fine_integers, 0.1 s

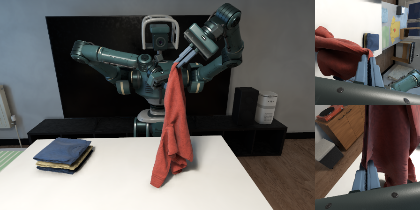R 473 50 1161, 61 61 -51, 68 -73 -6, 3. L 553 41 1291, 6 -73 -68, -31 -66 69, 4. Base. Camera 1196 -48 1373, -94 3 -33, 3 100 -1
47301,5037,116096,-22717,-8425,-12527,266,55319,4061,129059,23001,-3312,2223,365,0,0,0

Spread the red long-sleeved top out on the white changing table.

45486,3768,117608,-22931,-7694,-12180,36,55225,4039,129232,22752,-2842,2126,0,-22,7,-1
